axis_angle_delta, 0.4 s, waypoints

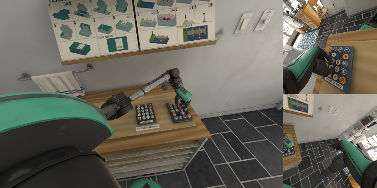R 479 -74 1281, 0 0 -100, 100 0 0, 96, tips 15 -12 123, 21 106 124, 4 106 125, -13 107 122, -28 104 102. L 564 191 805, 2 9 -100, 0 100 9, 10, tips 15 -27 125, 16 -61 123, 7 -43 74, -10 -40 66, -21 -39 59. Base. Head 43 34. Camera 126 59 1283, 51 56 -65, 67 -73 -10

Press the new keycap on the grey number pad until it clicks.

right position: 0.3 0.2 0.0; rotation: -0.57 0.82 0.05 0.1
left position: -0.3 0.9 0.3; rotation: 0.58 0.48 0.66 1.7; gripper: 1.7; thumb: 0.0 0.0 0.0; index: -0.1 -1.4 0.4; middle: 0.0 0.0 0.0; ring: 0.0 0.0 0.0; little: 0.0 0.0 0.0
base: 0.0 0.0 0.0
